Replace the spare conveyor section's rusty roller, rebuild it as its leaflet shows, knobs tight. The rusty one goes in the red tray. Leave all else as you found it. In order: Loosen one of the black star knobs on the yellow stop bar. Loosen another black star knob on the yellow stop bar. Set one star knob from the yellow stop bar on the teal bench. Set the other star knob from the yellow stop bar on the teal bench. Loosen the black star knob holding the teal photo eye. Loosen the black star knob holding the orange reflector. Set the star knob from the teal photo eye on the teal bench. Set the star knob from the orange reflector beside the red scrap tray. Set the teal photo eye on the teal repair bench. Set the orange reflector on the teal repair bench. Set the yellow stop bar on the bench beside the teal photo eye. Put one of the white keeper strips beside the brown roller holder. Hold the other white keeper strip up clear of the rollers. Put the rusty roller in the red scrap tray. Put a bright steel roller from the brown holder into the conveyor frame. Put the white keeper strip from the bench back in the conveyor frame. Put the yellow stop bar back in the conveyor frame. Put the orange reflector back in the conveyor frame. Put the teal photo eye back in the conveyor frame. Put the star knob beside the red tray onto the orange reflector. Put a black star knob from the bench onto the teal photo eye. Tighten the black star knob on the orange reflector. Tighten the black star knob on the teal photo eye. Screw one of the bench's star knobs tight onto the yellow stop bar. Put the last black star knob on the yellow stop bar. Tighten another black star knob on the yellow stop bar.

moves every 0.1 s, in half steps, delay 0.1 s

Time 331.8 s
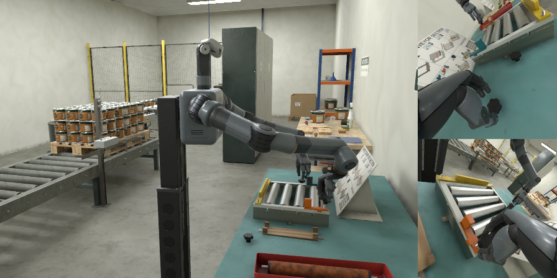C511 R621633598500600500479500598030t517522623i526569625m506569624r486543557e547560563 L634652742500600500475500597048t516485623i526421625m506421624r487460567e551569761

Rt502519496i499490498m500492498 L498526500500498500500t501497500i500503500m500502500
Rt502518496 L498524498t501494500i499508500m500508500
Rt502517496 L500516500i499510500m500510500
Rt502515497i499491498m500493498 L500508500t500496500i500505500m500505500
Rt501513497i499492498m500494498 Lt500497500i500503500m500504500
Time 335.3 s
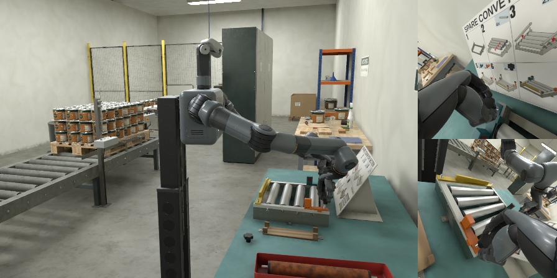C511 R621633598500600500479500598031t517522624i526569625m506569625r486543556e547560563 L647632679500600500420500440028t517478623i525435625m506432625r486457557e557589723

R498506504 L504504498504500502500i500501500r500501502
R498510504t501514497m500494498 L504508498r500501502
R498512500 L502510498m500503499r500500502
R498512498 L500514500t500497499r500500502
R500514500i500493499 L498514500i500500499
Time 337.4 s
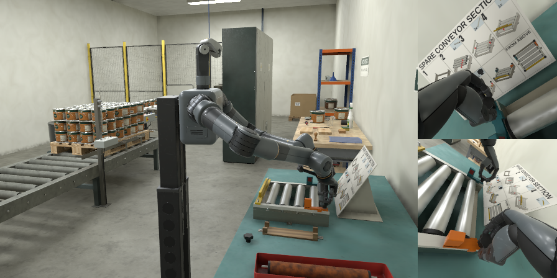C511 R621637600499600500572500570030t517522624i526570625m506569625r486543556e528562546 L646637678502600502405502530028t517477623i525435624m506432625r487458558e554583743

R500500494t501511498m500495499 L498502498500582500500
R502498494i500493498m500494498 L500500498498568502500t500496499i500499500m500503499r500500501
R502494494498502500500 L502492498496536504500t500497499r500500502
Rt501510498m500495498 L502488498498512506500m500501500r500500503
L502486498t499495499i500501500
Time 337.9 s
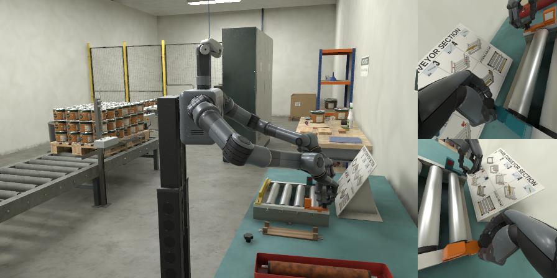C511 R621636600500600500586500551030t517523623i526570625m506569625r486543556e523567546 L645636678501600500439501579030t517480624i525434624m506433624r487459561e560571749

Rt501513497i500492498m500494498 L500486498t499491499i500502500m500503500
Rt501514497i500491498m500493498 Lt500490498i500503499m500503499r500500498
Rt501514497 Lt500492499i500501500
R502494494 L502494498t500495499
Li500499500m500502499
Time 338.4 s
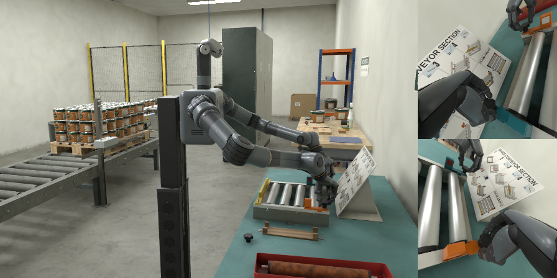C511 R621636600500600500586500551030t517523623i526570625m506570625r486543556e523567546 L645635678500600500440500580028t517479624i525436624m506432625r487459560e561570749

R502494496 L502496502t500497499i500499500r500500501
R502494500 L500500510r500500502
Rt501507499i500495499m500496499 L500502514t499498500m500501500r500500501
Rt500501500i500499500m500499500 Lt499500500i500501500m500501500r500500499
R502494498500500500500t500499500i500501500m500501500 Lt499502500i500501500m500500499
Rt500499500i500502500m500502500 L500504508t500503500i500499500m500499500
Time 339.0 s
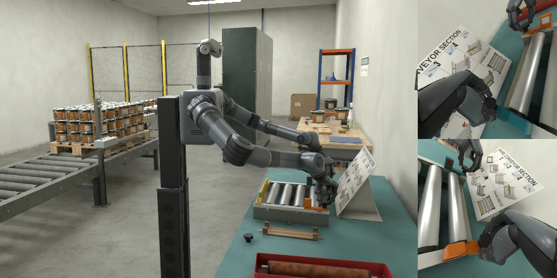C511 R621636600500600500586500551032t517522624i526571625m506570625r486543556e523567546 L645635679500600499440501580030t518479624i525434625m506431625r487459561e560570749

Rt500498500i500502500m500502500 Lt500503500m500498500
Rt500498500i500502500m500503500 Lt500503500i500498499m500498500
Rt500495500i500505500m500505500r500499503 Lt500505500i501491500m500492500r500501502
R500500502t500497500r500498506 L500502504500498500500t500502500i501490500m500494500r500501504
Ri500502500r500497507 Li501491500r500501505
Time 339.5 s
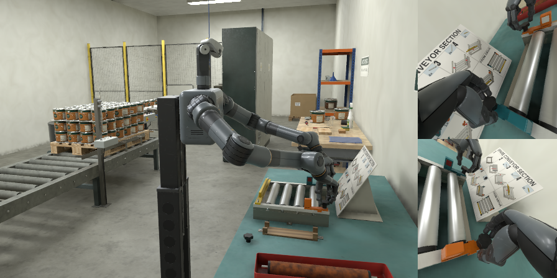C511 R621636599500600500586500551041t517518624i526576625m506575625r487542558e524567546 L646636680500600500440500580042t517484624i526427625m506425625r487459561e560570750

Ri500500499m500501499r500499506 Lt499499500i500498500r500500504
Rr500500504 Li500501500
Li500502500
R500502504 L500502492t500499500
R505502518r500500501 L499502480
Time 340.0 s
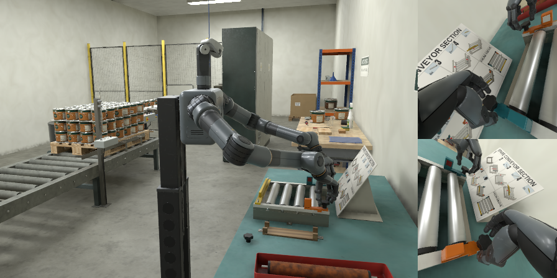C511 R621636600500600500586500551043t517517624i526577624m506577624r487541566e524567546 L645636680500600499439501579044t517484624i526423625m506423625r487460566e560570750

R511502530 L507500480
R517500532 L520500493
R523498527 L530500505
R529498523 L534500503
R534500515t500509499 L534502495t498494500
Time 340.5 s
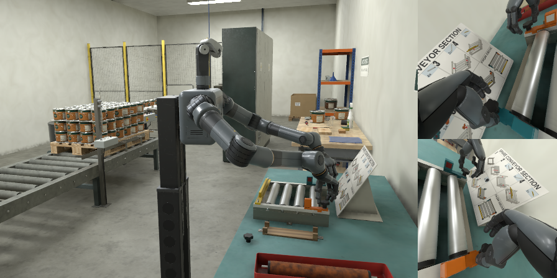C511 R624636606500600500586500551051t518509624i526577624m506577624r487541567e529570551 L649636678500600500439500579049t518489624i526423625m506423625r487460566e563570745

R540498501t499512499 L531502481t498491499
R538498485t496514499 L521502469t499489499
R527500465t493510499 L509500460t502488499
R511502456t492504499 L493500456t504487500
R495502456t494498500 L477498457t508487500
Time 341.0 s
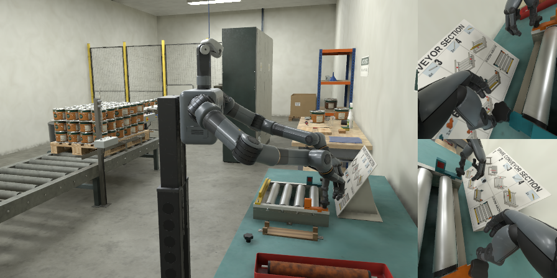C511 R632636606500600500586500551035t519525623i526577624m506577624r487541567e533569553 L655636675500600500439500579048t509487623i526423625m506423625r487460566e566570739

R481502463t495495500 L463498465t511489500e494502510
R469502473t497491501 L455500477498500502500t513494501
R462500485t499489502 L456500501t512504502
R462500505t501487502 L467500523t509507501
R473502523t503489501 L483502537500498500500t506509501
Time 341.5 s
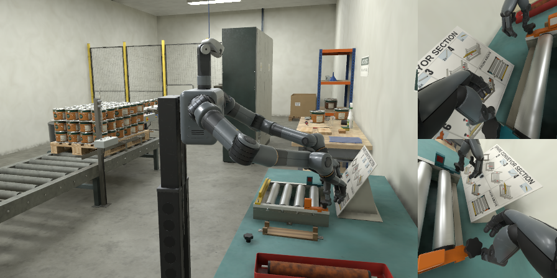C511 R626636598500600500586500551040t512521623i526577624m506577624r487541567e527568548 L647636670500600500440500580033t519472623i526423625m506423625r487460566e564571744

R485502534t505493501 L499502540t499508501
R493502536t506497501 L513502536500498500500t494507501
R503502534t506502501 L523502527t493508501
R515502530t505506500 L533502519t492504500
R529502521t504509500 L536502503t491500499
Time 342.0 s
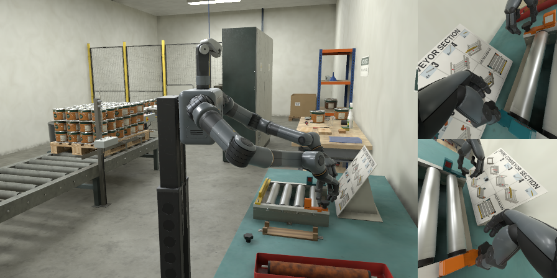C511 R623636605500600500586500551053t516507624i526577624m506577624r487541567e527570550 L647636677500600500439500579046t522486624i526423625m506423625r487460566e562570747

R534500507t502511499 L534502487t492496499
R534500491t499513499 L527500473500502500500t495494499
R529500477t496512499 L515498466t498492500
R519500461 L501498458t501492500
R505500458t493501500 L489498456t504491500
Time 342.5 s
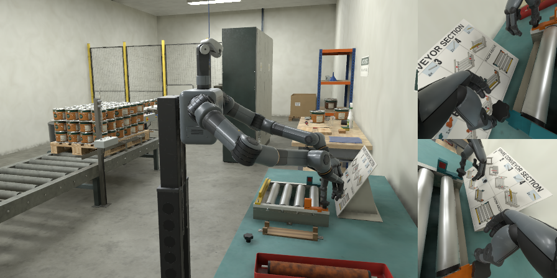C511 R631636607500600501586500551038t523523623i526577624m506577624r487541567e533569554 L654637676500600500439500579049t509489623i526423625m506423625r487460566e566570740

R491502458t492497500 L475498461t508490500
R477504465500500500500t493493501 L463498471t513491501
R465502473t495489502 L455498483t517495502
R460502489t498486502e477494479 L454500501t517504502
R460502509t501486502 L467502527t510509502
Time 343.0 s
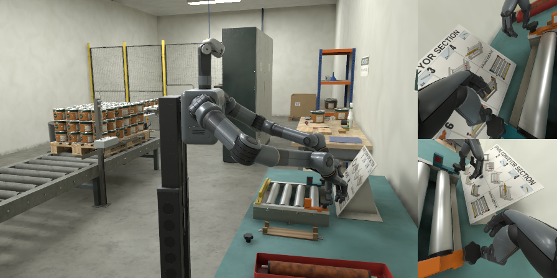C511 R630636599500600500586500551033t513527622i526577624m506577624r487541567e529568550 L650636669500600500440501580032t513471622i526423625m506423625r487460566e565571741

R473500529t503489501 L487502538t505510501
R489500538t504495500 L505502540t497507501
R503504534t503502500 L517504534t494505500
R511502530500498500500t504507500 L527504521t493504500
R521500521t503510500 L532502509t492500500
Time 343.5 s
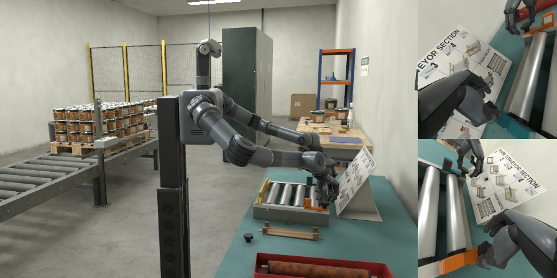C511 R623636605500600500586500551052t515508624i526577624m506577624r487541567e527570550 L647636678500600500439500580046t522485624i526423625m506423625r487460566e562571746

R530502513t502512499 L534500495t493497500
R536500501t500513499 L533502481t494495499
R536500487t497514499 L525502471t496493499
R529502469t495510499 L511500462t499491499
R515502458500500500500t494504499 L497500456t502491500
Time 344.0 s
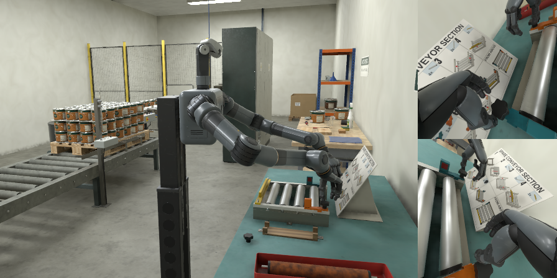C511 R629636609500600500586500552040t522520623i526577624m506577624r487541567e532570553 L654637677500600500439500579049t512488623i526423625m506423625r487460566e565570741

R499500458500502500500t494499500 L483498459t506491500e502500494
R485500462t495495501 L469496465t509491500
R475502469t496491501 L459498475t511494501
R465502479t498488502 L454502491t512501502
R460502495t500485502 L462502517t510508502
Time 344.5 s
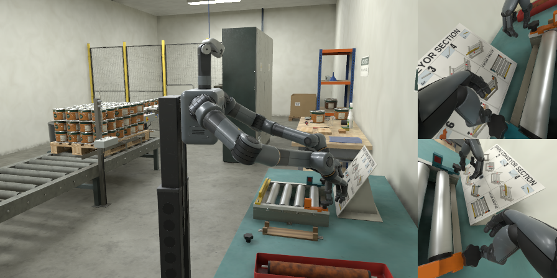C511 R630636599500600500586500551032t513528621i526577624m506577624r487541567e529568549 L650636669500600500440500580032t513471621i526423625m506423625r487460566e565571742

R466502517500498500500t503485502 L477502535t508511502
R479502531t505490501 L493504540t505512502
R491502538t505495501 L509504540t501512502
R495498530t504497500i500502500m500502500 L511500534t498514501i500498500m500498500
R488490512t503500500 L499490524t494511500
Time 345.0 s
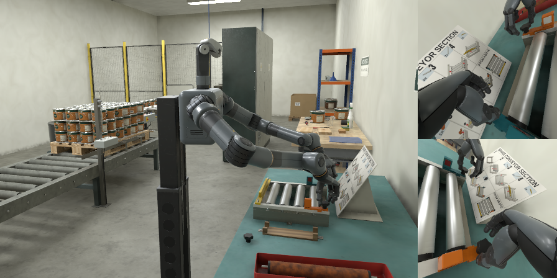C511 R623637604500600500586500551052t516508624i526577624m506577624r487541567e526570549 L646636677500600500439500580044t526483624i526423625m506423625r487460566e562570747

R484482490t502503500 L490480512t496507499
R485476464t500504500 L490476508t495499499
R491480460t499505500 L494480508t496495500
R495490476 L496490502
hold
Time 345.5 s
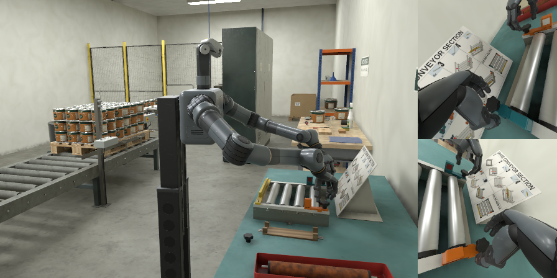C511 R620632599501600500586499552050t517513624i526579624m506579624r487541567e523566545 L645632681500600500439500579050t518488624i526421625m506421625r487460566e560568751

hold
R502500500
hold
hold
L498498500
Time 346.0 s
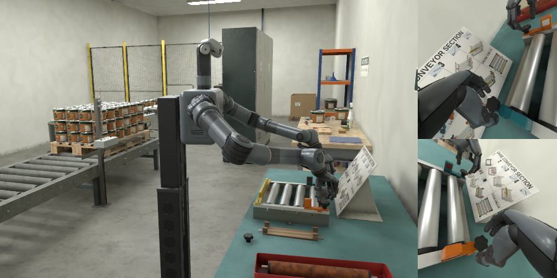C511 R620632599500600500586500551048t517514624i526579624m506579624r487541567e523566545 L645632680500600500439500580049t517486624i526421625m506421625r487460566e560568751

hold
R500500502 L500500504
L500500502
R500500502
R500500500500498500500 L500500498500496500500
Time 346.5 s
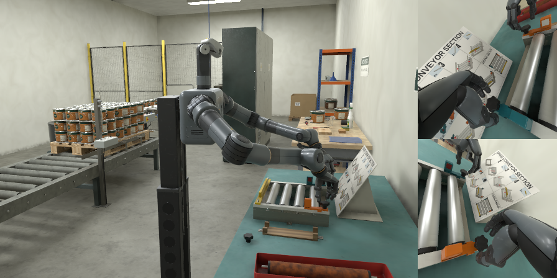C511 R620632599500600500586500551048t517514624i526579624m506579624r487541567e523566545 L645632681500600500439500580049t517486624i526421625m506421625r487460566e560568752

R500504498500474500500 L500500498500470500500
R502508498500446500500 L502504498500440500500
R506506498502428500500 L502506496500422500500
R506506500502420502500 L502506494500414500500
R504508504502416500500 L502506494500408500500
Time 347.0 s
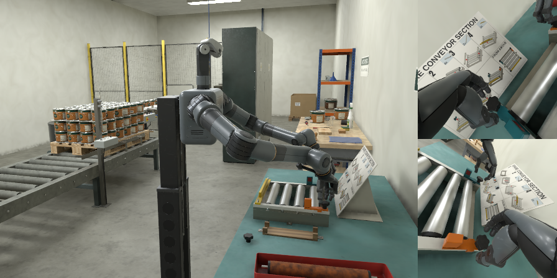C511 R621634599500600500564500577048t517514624i526579624m506579624r487541567e528562546 L645632680500600500415500552049t517486624i526421625m506421625r487460566e557573751

R502512504502410500500 L504510496500400500500
R500512502502410500500t500505499i499495500m500495500 L502512498500396500500e508544424
R500512502502418500500t500511499i499490500m500490500 L500514498502394500500e515532411
R500510502500440502500t500509499i500496500m500496499r500500499 L500514500502398500500t500495500i499505500m500506500e519522403
R500504502498472502500t501521495i499490498m500491497r500500497 L498512498502410500500t500489500i499510500e519510405
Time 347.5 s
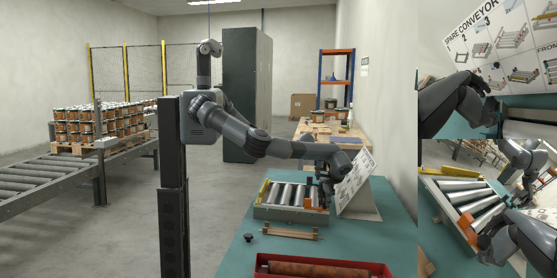C511 R621638599501600501491499600039t517519623i526574624m506574624r487541567e544564562 L646635679499600498407499464049t517486624i526421625m506421625r487460566e556586734

Rt503532489i499484496m500487495 L496510498504436500500i500505500m500506500e516502429
Rt503535487i499482495m500486495r500500497 L496504498504468500500t500496500i500505500m500506500
R498500502500522500500t503535486i498479494m500484494r500500497 L498502500t500498499i500503499m500502499
R498500504498560500500t503532488m500484495r500500497 Lt501487496i499509498m500508497r500500499
R498500502498588500500t502526492i499483496m500488497r500500497e432502420 L496502500500524502500t502476492i499514497m500512495r500500497
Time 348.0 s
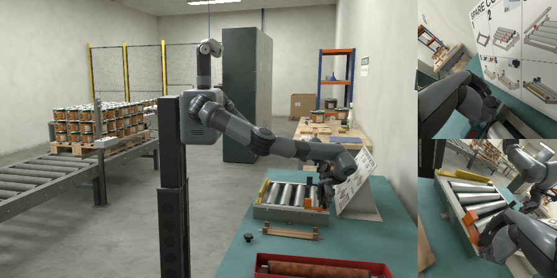C511 R621638599500600500491500600028t517525623i526571624m506569623r487541562e542564560 L646637679501600500434500425032t517476623i526428624m506429625r487460566e559587719

R498500500500598500500t503528491r500500497 L496502500500564502500t503470489i499517496m500515494
R500502498500596500500t503526492i499486497m500490497 L498500502500590500500t502470489i499518495m500516494r500500497
R498502500500590500500t502521494i499489497m500492497r500501498e441510460 L498500504500596500500t502472490r500500497e479482595
R498504502500586500500t502517496i499490498m500493498r500501498e437548484 L498500504500594500500t501475491i499515496m500514495
R498504502500586498500t502514497i499492499m500495499e442566502 L498500504500592500500t501478493i499512497m500511496r500500497
